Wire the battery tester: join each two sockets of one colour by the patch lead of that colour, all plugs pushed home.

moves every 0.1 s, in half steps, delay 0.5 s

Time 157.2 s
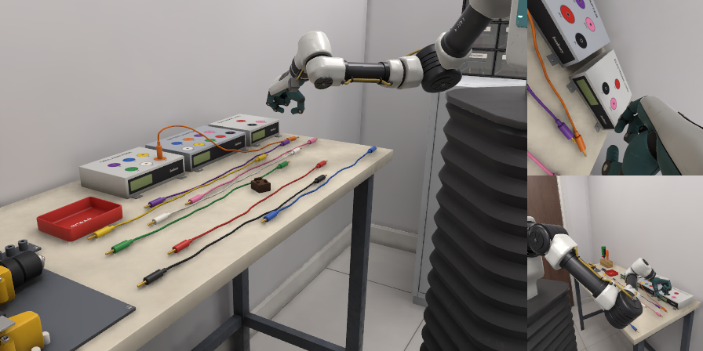C520 R516578597523588542412500547010t517530607i518565608m507544574r490541566l479539560e606545574

R502540501
R501534498
R501530498
R499526496
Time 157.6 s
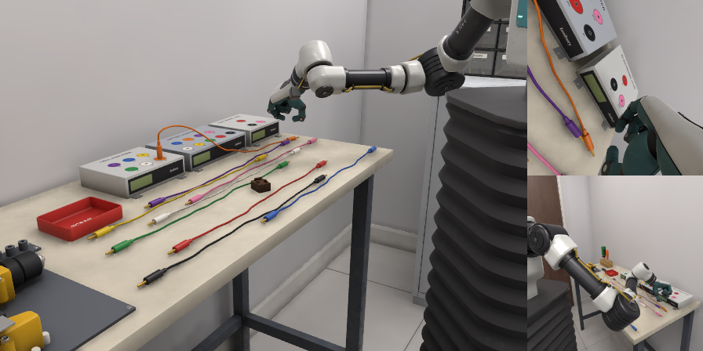C520 R517585598523588541412501547011t517529607i517566608m507544574r490541566l479539560e607547572

R497520495
R492512490
R485504486
R488498484499502502500
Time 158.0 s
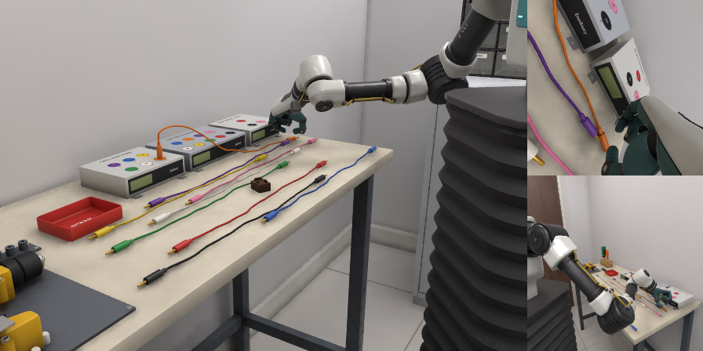C520 R517593599523588541412501547011t517529607i517566608m507544574r490541566l479539560e608551568

R495496488499504502500
R502496492500514500500
R503496495500526500500
R502496494500534500500
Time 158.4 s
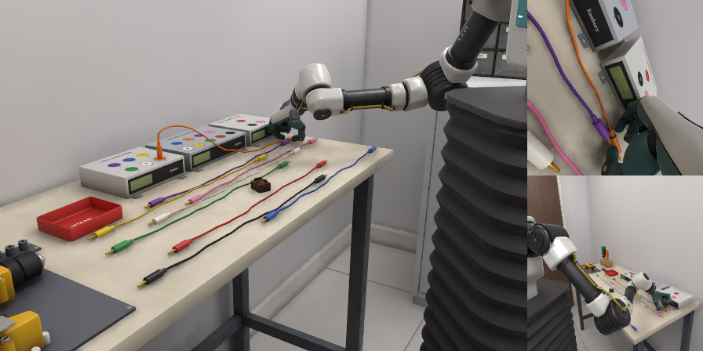C520 R516597598523588541412501547011t517529607i517566608m507544574r490541566l479539560e607554564

R502498494502538501500
R502498494502534499500
R501496496501528498500
R501496496500518500500
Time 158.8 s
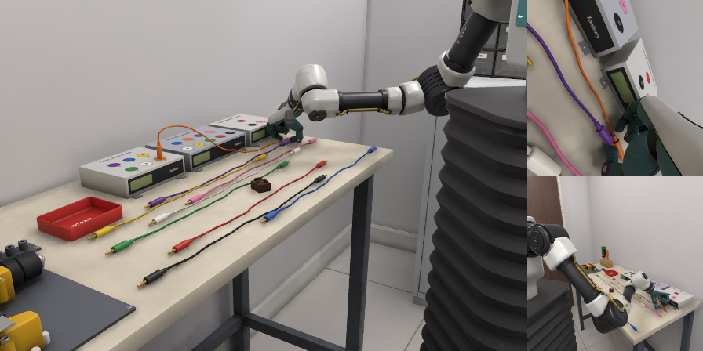C520 R515597596525588540415500553011t517529607i517566608m507544574r490541566l479539560e605556561

hold
hold
hold
hold
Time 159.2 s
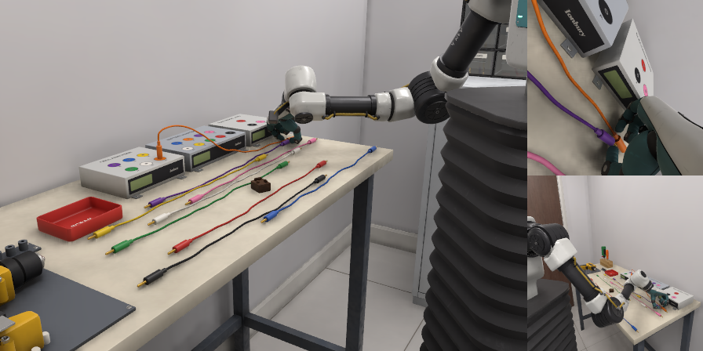C520 R516597595534588533430500571011t517529607i517566608m507544574r490541566l479539560e597559554

hold
hold
R501498498
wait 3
R500496500
R497496503500496500500
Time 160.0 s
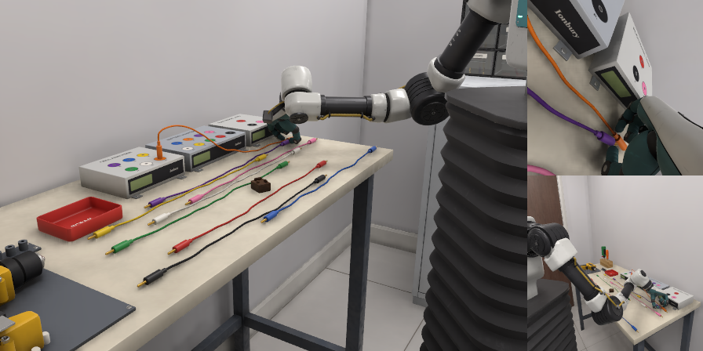C520 R516597595535588531434500575011t517529607i517566608m507544574r490541566l479539560e595560552

hold
R498498501
R501500498
R501500498
R501500498
R501502498
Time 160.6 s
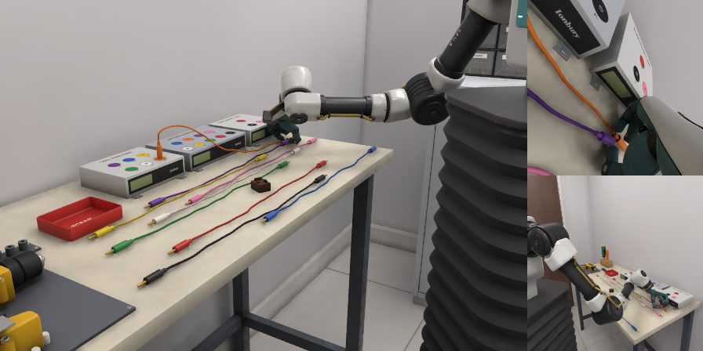C520 R515598595535588531433500574011t517529607i517566608m507544574r490541566l479539560e595560552

hold
R501496498
hold
hold
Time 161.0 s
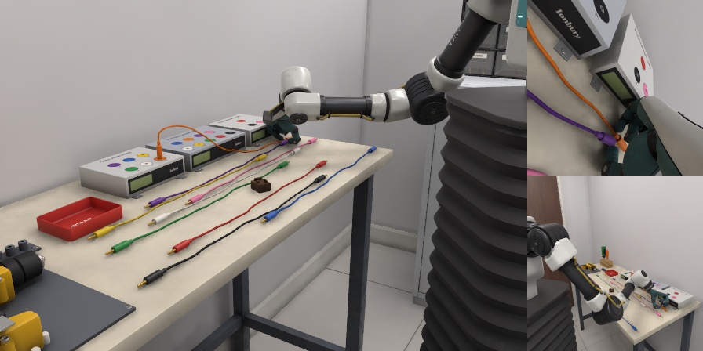C520 R515598595535588532432500574011t517529607i517566608m507544574r490541566l479539560e595560552

hold
hold
hold
Rt500505500i500495500
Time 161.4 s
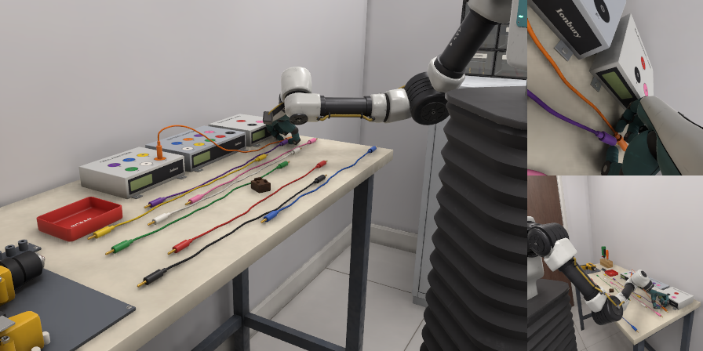C520 R515598595535588532432500574011t517529607i517565608m507544574r490541566l479539560e595560552

R501498498
Ri501495500
Rt500498499i500499499
Rt501501498i501497498m500500499r500500499l500500499
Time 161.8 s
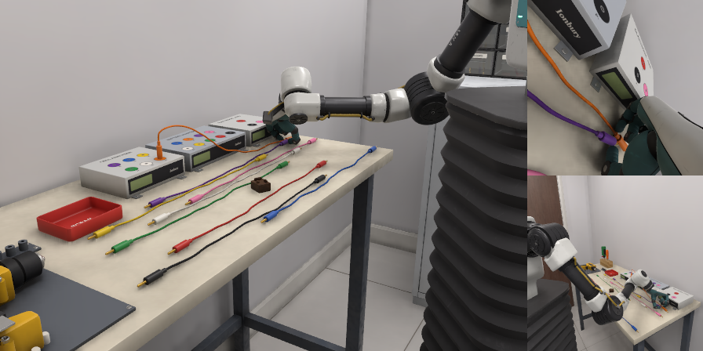C520 R515598595535588532432500574011t517529607i517565608m507544574r490541566l479539560e595560552

Rt501502498m500500497r500500497l501500497
Rt501503499i501497499
Ri500496499m500500497r500500497l501500497
Rt500502500m500500497r500500497l500500498
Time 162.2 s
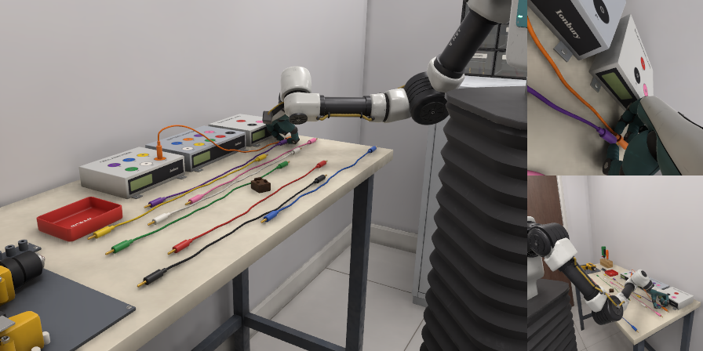C520 R515598595535588532432500574006t517532607i518562608m507544574r490541566l479539560e594560552

Rt500503500m500500497l500500498
Rt500503499m500500497r500500497l500500498
Rm500500497l500501498
Rm500500497r499501498
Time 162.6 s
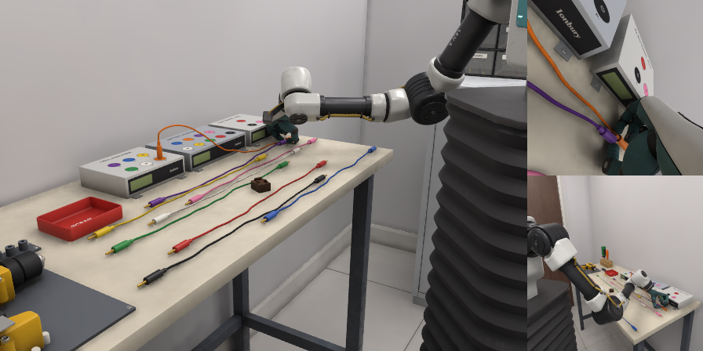C520 R515598595535588532432500574006t518532605i518562607m507544571r490541563l479539557e594560552

Ri501496498m500501498l500501499
Rl500501499
Rr500501499
hold
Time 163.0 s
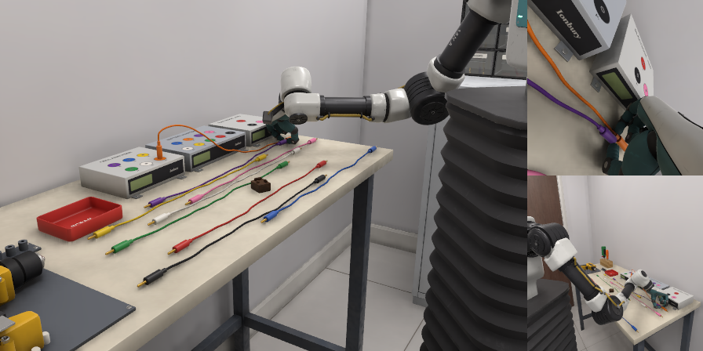C520 R515598595535588532432500574005t518532606i518561608m507544567r491541559l479540554e594560552

hold
hold
hold
hold
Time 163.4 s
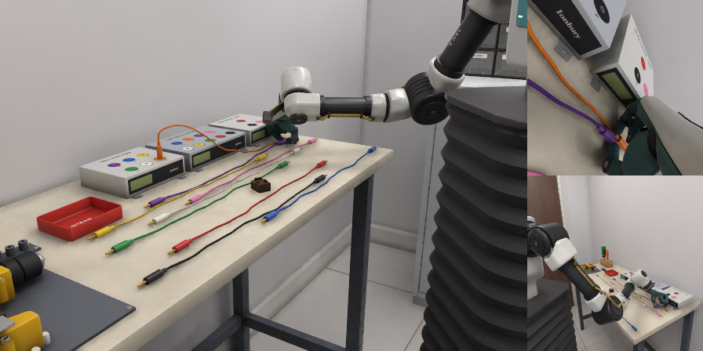C520 R515598595535588532432500574006t518533606i518561608m507545565r490541558l478541553e594560552

hold
hold
Ri501495498
hold
Rt499502500
hold
hold
Rt500502499
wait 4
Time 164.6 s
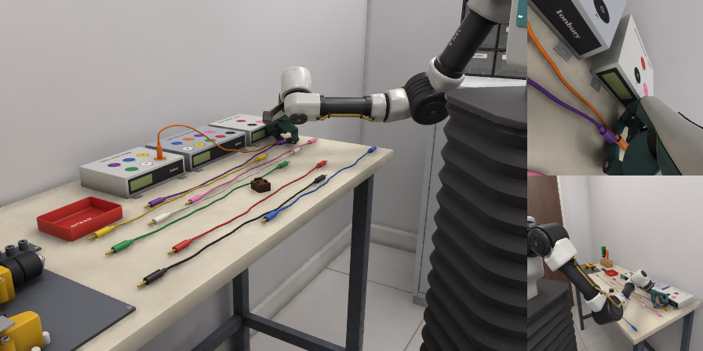C520 R515598595535588532432500574006t517532606i518561608m507545565r490542557l478541552e594560552

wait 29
Rt501502500
hold
hold
hold
Rt500502499
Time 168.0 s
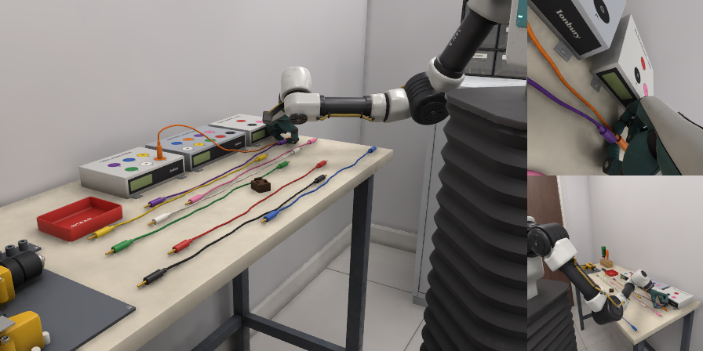C520 R515598595535588532432500574006t517532606i518561608m507545565r490542557l478541552e594560552

hold
hold
hold
hold
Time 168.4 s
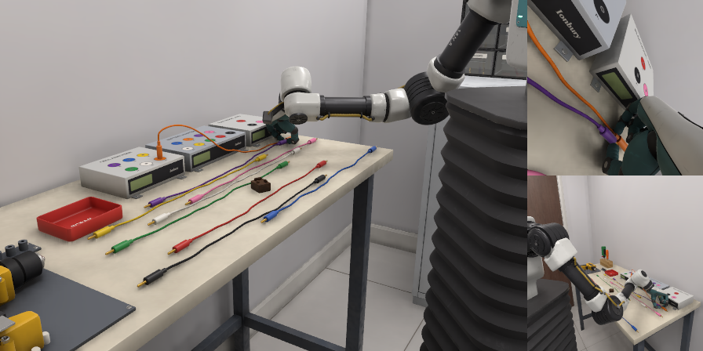C520 R515598595535588532432500574006t518532606i518561608m507545565r490542557l478541552e594560552

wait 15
Ri500497499
Rt500501500i500499500
Rt500499500i500501500
Rt500497501i500503500
Rt500497500
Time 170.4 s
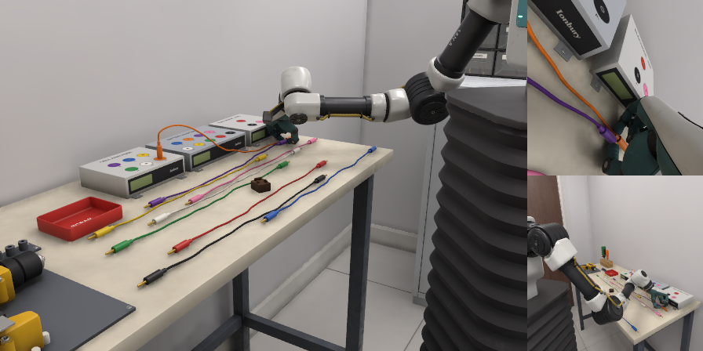C520 R515598595535588532432500574006t518532606i518561608m507545565r490542557l478541552e594560552

hold
hold
hold
R501496498
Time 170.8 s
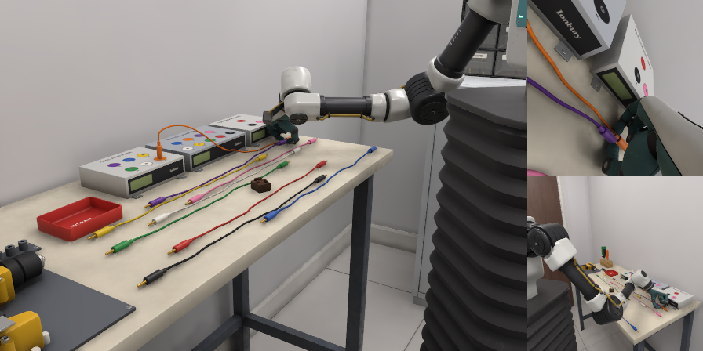C520 R515598595535588532432500574007t518531606i518562608m507545565r490542557l478541552e594560552

R501488498i500502501
R501480498t500501500
R502470499m500499502r500500502l500500502
R502464499m500499505r500500503l500500503
R502462499m500500506r500499504l501498505
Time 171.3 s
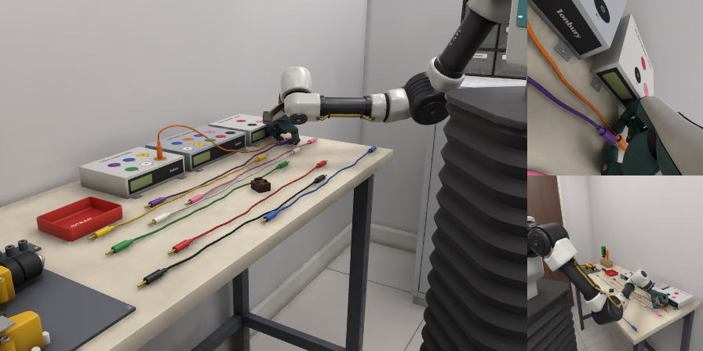C520 R515598595535588532432500574010t518529606i518563607m507545565r490542557l478541552e595560552

R501466498i499500500m500500506r500500504
R501478498m499500504r500500502l500500502
Rm499500503r500500502l500500502
Rr500500502
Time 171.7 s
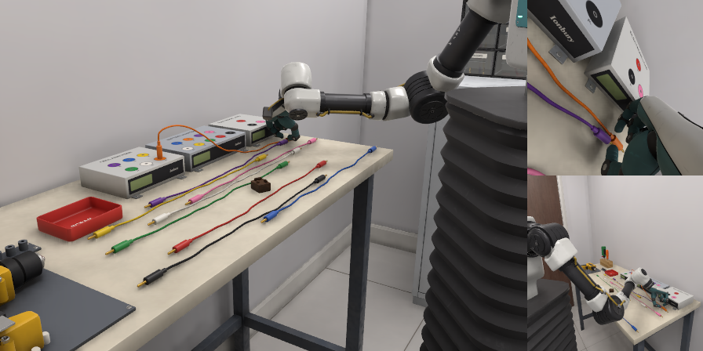C520 R515595595535588531432500574010t518530606i518565608m507544566r490542559l478541553e595559553

Rm500500501
Rt499499500i500501499r500499501
R501498498500494500500t499498500r500499501
R500500500500482500500i500501500
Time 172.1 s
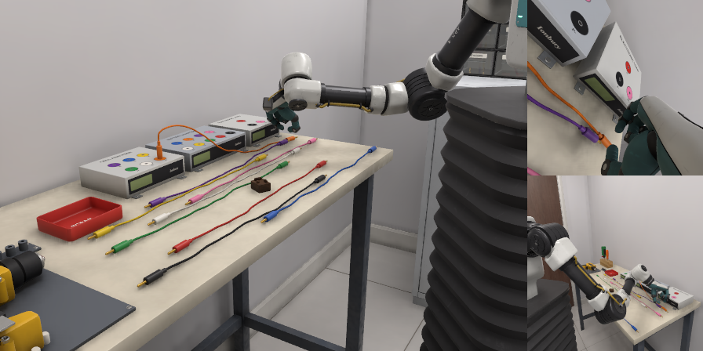C520 R515590595535588532432500574010t518530606i517565608m506544573r490542563l478540558e594558555

R500502500500472500500
R499502502500464500500t500499500r500500501
R499502502499462502500
R499502502499460502500
R499504502500460500500
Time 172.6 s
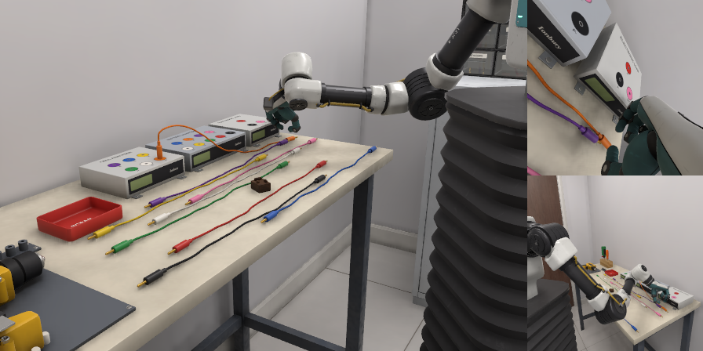C520 R515590595534588532431500572011t517528606i517566607m506544574r490541565l479539559e594558556

R499504502502460501500
R500508500500468500500
R501516498499478502500
R501522498499488502500
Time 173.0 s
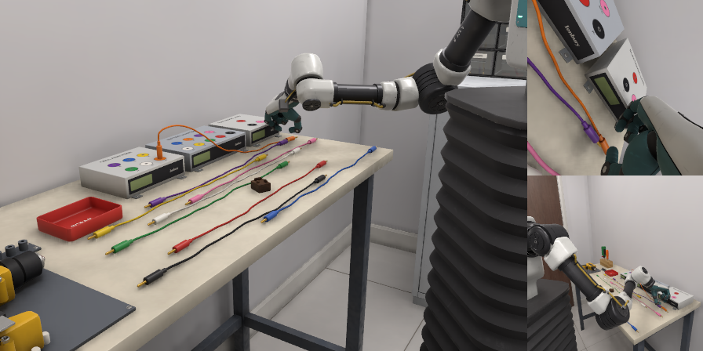C520 R514591596525588539416500554013t517527606i517566608m506544574r490540566l479539559e602555561

R501524498
R501518498500500500500
R503510495500504500500
R505502495500514500500
